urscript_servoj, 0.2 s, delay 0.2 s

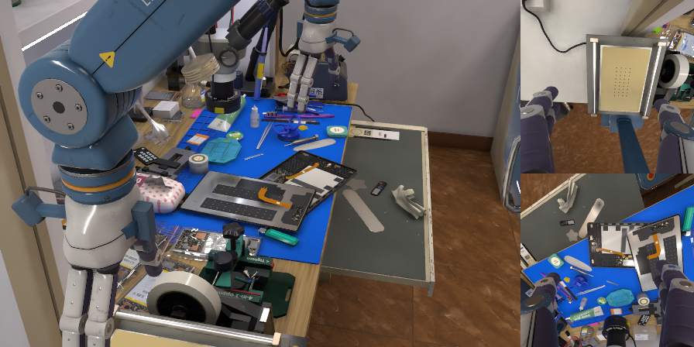R joints 165 61 109 -74 -66 -47, 454 -463 970, 1 -10 -100, 38 92 -9, 126, tips 0 -75 146, 12 74 147, -12 74 147. L joints 148 0 100 0 -47 90, 546 225 1013, 0 0 -100, 0 -100 0, 126, tips 0 75 145, 12 -74 147, -12 -74 147. Torso joints 725. Camera 330 581 1413, 19 -83 -52, -97 -22 0
servoj([2.8731, 1.0656, 1.9081, -1.2857, -1.1588, -0.8160]) # right
rq_move(0) # right
set_thumb([0.000, -0.075, 0.146]) # right
set_index([0.012, 0.074, 0.147]) # right
set_middle([-0.012, 0.074, 0.147]) # right
servoj([2.5871, 0.0011, 1.7414, -0.0011, -0.8285, 1.5707]) # left
rq_move(0) # left
set_thumb([0.000, 0.075, 0.145]) # left
set_index([0.012, -0.074, 0.147]) # left
set_middle([-0.012, -0.074, 0.147]) # left
set_torso([0.725])

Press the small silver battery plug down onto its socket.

servoj([2.7369, 0.9903, 1.8991, -1.4066, -0.9567, -0.2409]) # right
servoj([2.5861, 0.0021, 1.7403, -0.0018, -0.8292, 1.5706]) # left
